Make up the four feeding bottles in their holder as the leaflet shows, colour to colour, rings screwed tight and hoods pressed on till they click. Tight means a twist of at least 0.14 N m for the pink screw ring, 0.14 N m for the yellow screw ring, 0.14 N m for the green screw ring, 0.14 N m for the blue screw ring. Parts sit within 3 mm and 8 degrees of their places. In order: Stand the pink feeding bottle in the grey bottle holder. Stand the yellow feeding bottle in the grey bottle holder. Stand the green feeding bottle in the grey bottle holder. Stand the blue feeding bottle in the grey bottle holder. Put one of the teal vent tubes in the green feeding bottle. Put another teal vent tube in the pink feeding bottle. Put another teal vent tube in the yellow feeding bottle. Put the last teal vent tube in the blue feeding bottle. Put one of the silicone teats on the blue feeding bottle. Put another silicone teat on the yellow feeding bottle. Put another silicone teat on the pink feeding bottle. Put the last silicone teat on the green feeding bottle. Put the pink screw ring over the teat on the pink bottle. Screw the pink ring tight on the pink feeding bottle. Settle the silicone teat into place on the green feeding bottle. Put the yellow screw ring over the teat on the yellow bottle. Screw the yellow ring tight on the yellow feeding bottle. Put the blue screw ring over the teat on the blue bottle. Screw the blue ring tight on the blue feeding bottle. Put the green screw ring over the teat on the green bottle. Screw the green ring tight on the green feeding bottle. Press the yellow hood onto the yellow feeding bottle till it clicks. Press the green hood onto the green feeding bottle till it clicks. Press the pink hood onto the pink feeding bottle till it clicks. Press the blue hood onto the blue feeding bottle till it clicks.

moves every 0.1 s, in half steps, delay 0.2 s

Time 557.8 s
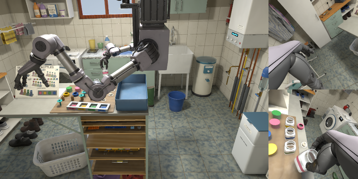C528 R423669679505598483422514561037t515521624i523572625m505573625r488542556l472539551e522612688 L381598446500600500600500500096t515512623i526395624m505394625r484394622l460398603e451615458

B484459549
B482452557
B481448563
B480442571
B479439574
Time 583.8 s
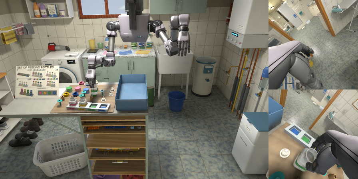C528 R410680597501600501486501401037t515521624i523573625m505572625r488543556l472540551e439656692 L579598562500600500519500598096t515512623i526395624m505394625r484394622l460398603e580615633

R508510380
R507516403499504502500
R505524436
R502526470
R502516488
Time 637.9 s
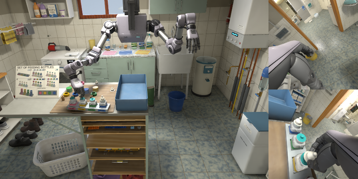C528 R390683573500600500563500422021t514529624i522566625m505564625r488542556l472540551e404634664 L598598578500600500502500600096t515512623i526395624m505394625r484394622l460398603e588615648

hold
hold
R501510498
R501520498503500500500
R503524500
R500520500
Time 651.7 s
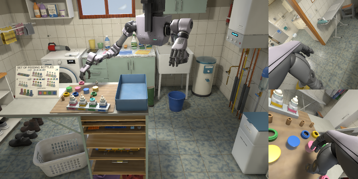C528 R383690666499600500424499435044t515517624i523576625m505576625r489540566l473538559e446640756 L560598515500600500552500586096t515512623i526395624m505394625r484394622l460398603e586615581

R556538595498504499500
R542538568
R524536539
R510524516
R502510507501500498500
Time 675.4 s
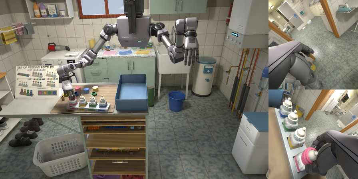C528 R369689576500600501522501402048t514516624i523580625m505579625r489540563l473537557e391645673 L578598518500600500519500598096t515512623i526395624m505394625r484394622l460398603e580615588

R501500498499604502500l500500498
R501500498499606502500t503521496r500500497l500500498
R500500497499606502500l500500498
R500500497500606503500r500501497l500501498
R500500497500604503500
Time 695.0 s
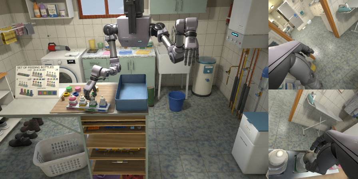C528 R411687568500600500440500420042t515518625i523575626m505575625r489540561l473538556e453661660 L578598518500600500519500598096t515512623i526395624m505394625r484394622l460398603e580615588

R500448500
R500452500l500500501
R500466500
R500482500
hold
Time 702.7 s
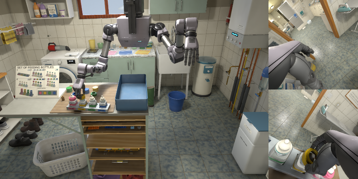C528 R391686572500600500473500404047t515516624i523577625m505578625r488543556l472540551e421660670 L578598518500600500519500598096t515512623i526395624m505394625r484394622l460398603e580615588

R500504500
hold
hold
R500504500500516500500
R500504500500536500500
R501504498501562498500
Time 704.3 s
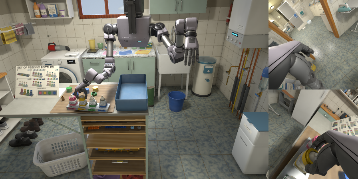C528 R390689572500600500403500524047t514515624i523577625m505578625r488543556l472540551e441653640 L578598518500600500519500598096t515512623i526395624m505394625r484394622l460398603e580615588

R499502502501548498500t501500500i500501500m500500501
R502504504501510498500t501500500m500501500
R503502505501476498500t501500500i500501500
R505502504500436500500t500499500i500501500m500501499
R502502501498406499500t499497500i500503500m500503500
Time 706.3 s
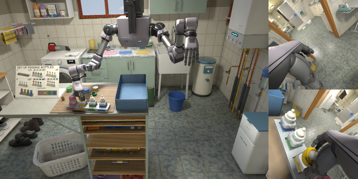C528 R390689573499600501558501418066t515506625i524587625m505587625r489540566l473538559e401650663 L578598518500600500519500598096t515512623i526395624m505394625r484394622l460398603e580615588

R500498500500396497500t500508500i499491500m500492500
R503496500503418497500t500510500i499490500m500490500
R501496498503446497500t500510500i500495500m500495500
R500498500503488500500t500498500i500501500m500495500
R499498502502526501500t500503500i500497500m500498500
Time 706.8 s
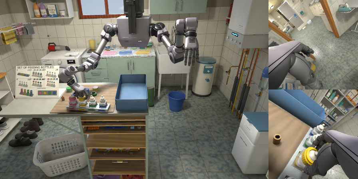C528 R390689573500600500600500491050t515513625i523579625m505578625r489540566l473538559e404641640 L579598517500600500519500598096t515512623i526395624m505394625r484394622l460398603e580615588

R499500502502566501500t501512498i499492499m500494498r500500498l500500498
R500500500500594500500t501522496i499489498m500492497r500500497
R502500501500608500500t502522496m500491497l500500497
R502500501498612499500t502523496i499488499m500489498r500500497
R501500498497610500500i499487498r500500497l500500498
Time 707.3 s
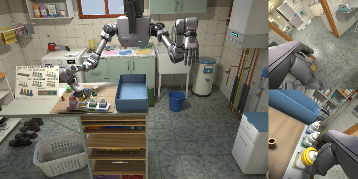C528 R390689573499600502579501439048t514515624i523578625m505577625r489540563l473538557e401648658 L578598518500600500519500598096t515512623i526395624m505394625r484394622l460398603e580615588

R501500498497610500500l500500498
R503498500497610500500m500488497r500500497l500500498
R501498498499610502500
R501498498499612502500i499488498r500501497l500501498
R501500498499610502500
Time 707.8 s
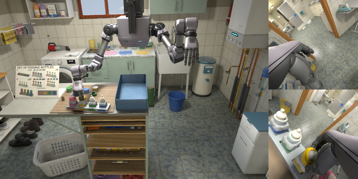C528 R390689573501600501502501400048t514515624i523577625m505577625r489540559l473538554e415659671 L578598518500600500519500598096t515512623i526395624m505394625r484394622l460398603e580615588

R501500498500610503500
R500500497500612503500t503523496m500489497r500501499l500501499
R500498497500610503500
R500498497502614501500
R500498497503610503500r500501499l500501499
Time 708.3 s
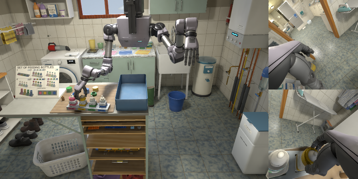C528 R390690573501600500417501444048t514515624i523577625m505577625r488542557l472539552e438661659 L579598518500600500519500598096t515512623i526395624m505394625r484394622l460398603e580615588

R500498497503612503500
R500500497500612503500
R498498499500606503500t503517498i499491499m500492498
R500498500502584501500t501506500i500497500m500497500
R500498500503552500500t500499500i500501500m500501500
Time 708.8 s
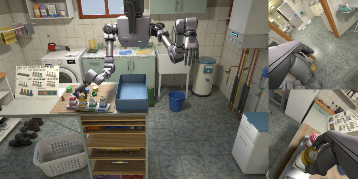C528 R390690572500600499412501547048t515514624i523577625m505577625r488543556l472540551e440651637 L578598518500600500519500598096t515512623i526395624m505394625r484394622l460398603e580615588

R500498500503512500500
R500498500500474500500i500501500m500501500
R502500501500434500500t500500499i500501500m500501500
R502502501500406500500t500498500i500503500m500503500
R502502501500392500500t500494500i501507500m500507500r500499503l500499503
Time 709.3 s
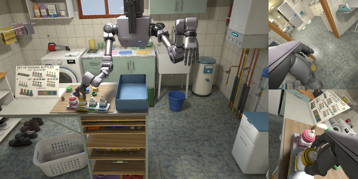C528 R390689572500600500416500554052t515512625i523579626m505578625r488543556l472540551e440651637 L578598517500600500519500598096t515512623i526395624m505394625r484394622l460398603e580615588

R500500500500390500500t500493500i501507500m500508500r500499505l501498505
R499500502500390500500t500496500r500499506l501498506
R500500500498390499500r500499506
R500500500498390499500r500499505l500499503
R500498500497390500500l500500502
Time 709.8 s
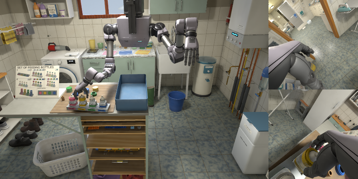C528 R390690572500600502408501461066t514506624i524587626m505587625r488541561l473538556e439661658 L579598518500600500519500598096t515512623i526395624m505394625r484394622l460398603e580615588

R499498502498388499500l500500502
R499500502498390499500
R500498500498388496500r500500501
R502498501498388496500
R500498500500392497500
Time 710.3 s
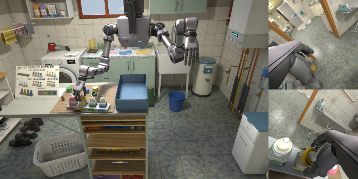C528 R390690572499600501483501401066t514506624i524587625m505587625r489541565l473538559e416659671 L579598518500600500519500598096t515512623i526395624m505394625r484394622l460398603e580615588

R497500500500392497500
R497498500501388496500
R497496500501388496500t501502500i500499500m500498500
R500496500501390496500t501505500i500495500m500495500
R500498500500396497500t500509500i499492500m500491500
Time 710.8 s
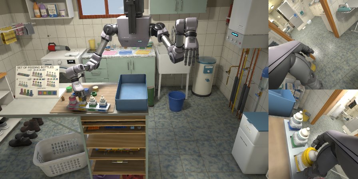C528 R390690573499600501573502432066t514506624i524587625m505587625r489541566l473538559e401648658 L578598518500600500519500598096t515512623i526395624m505394625r484394622l460398603e580615588

R501498498500418497500t500511500i499490500m500490500
R501498498501446498500t500501500i500499500m500499500
R500498500503472500500t500506499i500497499m500498499r500500499l500500499
Rt501515498i500493499m500495498r500500497l500500497
Rt501522497i499489499m500490498
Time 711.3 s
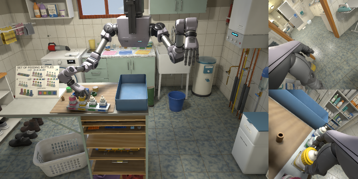C528 R390689573500600500600500499051t515514624i524580625m505580625r489541566l473538559e404640639 L578598517500600500519500598096t515512623i526395624m505394625r484394622l460398603e580615588

Rt501520497r500500497
R500500500500502500500t501521496i499487498m500488497r500500497l500500498
R500500500500516500500m500488497l500500498
R500500500500536500500t502521496r500500497l500500498
R499500502500568500500l500501498
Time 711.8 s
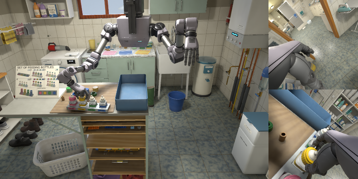C528 R390689573500600500600500495047t514516624i523579625m505578625r489541561l473538555e404641640 L579598517500600500519500598096t515512623i526395624m505394625r484394622l460398603e580615588

R499500502500594500500r500501497l500501498
R502500501500608500500
R503500500500612500500r500501498l500501498
R503500500497610500500
R500500500497608500500m500489498r500501498
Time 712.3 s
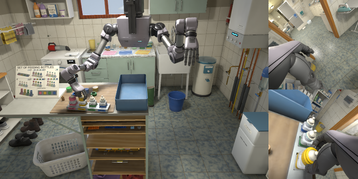C528 R390689573500600502572501431047t514516624i523579625m505578625r488542558l473539553e401650663 L578598518500600500519500598096t515512623i526395624m505394625r484394622l460398603e580615588

R501500498499610502500
R500500497499612502500
R501500498497612503500
R500500500500608503500
R501500498500610503500
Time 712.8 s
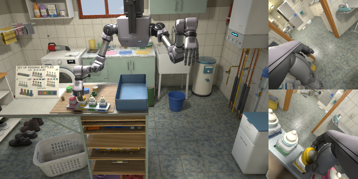C528 R390690573501600501482501402047t514516624i523578625m505578625r488543556l472539552e420660671 L579598518500600500519500598096t515512623i526395624m505394625r484394622l460398603e580615588

R500500497502610504500
R501500498502610504500
R500500497502610504500
R500500497502610501500
R500500497502612501500
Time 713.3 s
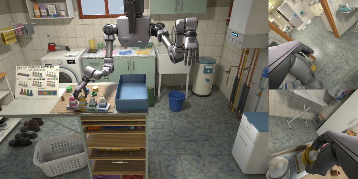C528 R390690573501600500408501461047t514516624i523578625m505578625r488543556l472539552e440660655 L579598517500600500519500598096t515512623i526395624m505394625r484394622l460398603e580615588

R500500497503610503500t504522496i499489499l500501499
R500500500503606503500t503517497i499492499m500492498
R500498500502584501500t501506500i500497500m500497500l500499500
R499498502502554501500t499500500i500500499m500501500l500499501
R500500500503512500500t499499500i500501500
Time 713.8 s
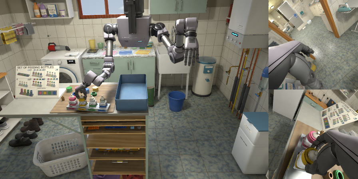C528 R390690572500600500416500554048t515515624i523579625m505577625r488543556l472540551e439649634 L578598517500600500519500598096t515512623i526395624m505394625r484394622l460398603e580615588

R500500500501474498500i500501500m500501500
R500500500501434498500t501500500i500501500m500501500
R502502501500406500500t500498500i500503500m500503500
R502502501500394500500t500493500i501506500m500507500r500499503l500499502
R502500501500390500500t500492500i501507501m500508500r500498506l500499504
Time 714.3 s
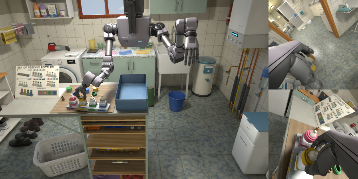C528 R390690572501600501404500529053t515513625i524581625m505581626r488543556l472539552e441654641 L578598517500600500519500598096t515512623i526395624m505394625r484394622l460398603e580615588

R500498500498390499500t501495500i500504500m500505500r500498508l500499505
R500500500498390499500l500499505
R499500502497390500500r500500504
R499498502497390500500l500500502
R499498502498392499500r500500502l500500501
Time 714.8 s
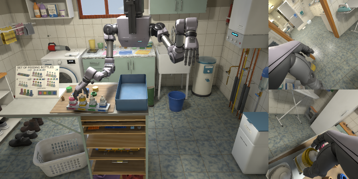C528 R390690572500600501424501435066t515506625i524587625m505587626r489540564l473538558e436662662 L579598518500600500519500598096t515512623i526395624m505394625r484394622l460398603e580615588

R500500500498390499500
R500500500500388497500
R502500501500388497500
R498496499498390496500
R499498502501390496500
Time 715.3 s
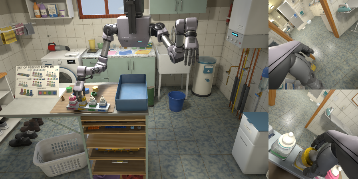C528 R391690573499600501503501400067t515506625i524587625m505587626r489540566l473538559e411657671 L579598518500600500519500598096t515512623i526395624m505394625r484394622l460398603e580615588

R497498500500390497500
R498498499500388497500t500501500i500498500m500498500
R498498499501392496500t500505500i499494500m500495500
R500496500501396496500t500508500i499491500m500492500
R500496500501418498500t500510500i499489500m500490500
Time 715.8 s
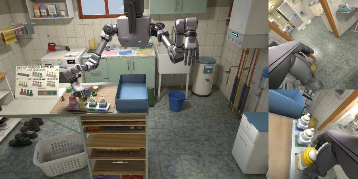C528 R390690573499600500585501448065t515506625i524586625m505586626r489540566l473538559e401646653 L578598518500600500519500598096t515512623i526395624m505394625r484394622l460398603e580615588

R502498501501442498500t500510500i500495500m500495500
R502498501503472500500t500498500i500501500m500495500
Rt500503500i500498500m500498499
Rt501512498i499493499m500493498r500500497l500500498
R500500500t501522496i499489498m500491497
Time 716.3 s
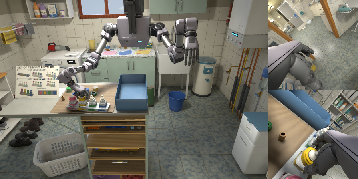C528 R390690573500600500600500499051t515512625i523579625m505578626r489540566l473538559e404640639 L578598518500600500519500598096t515512623i526395624m505394625r484394622l460398603e580615588

R500500500500502500500t501522496m500490497r500500497l500500497
R500500500500516500500t501523496i499488498m500488497r500500497
R500500500500536500500t501522496l500500498
R500500500500564500500r500500497l500500498
R500500500500588500500r500500497l500500498
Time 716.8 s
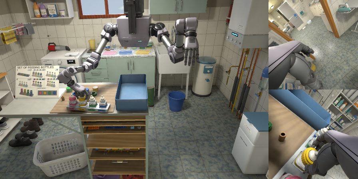C528 R390690573500600500600500491048t515515624i523577625m505577625r489540562l473538556e403642643 L579598517500600500519500598096t515512623i526395624m505394625r484394622l460398603e580615588

R500502500500602500500
R500500500498606499500t503522496r500501497l500501498
R500500500497606500500
R500500500497606500500
R501500498499604502500r500501499l500501499
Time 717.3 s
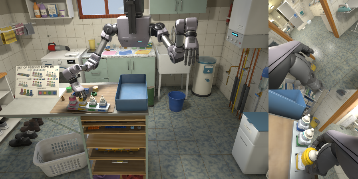C528 R390690573500600502561501421048t514515624i523577625m505577625r488541557l473538553e402652666 L578598518500600500519500598096t515512623i526395624m505394625r484394622l460398603e580615588

R501500498499602502500
R501500498499604502500
R500500500500606503500r500501500l500501499
R500500497500604503500
R501500498500604503500
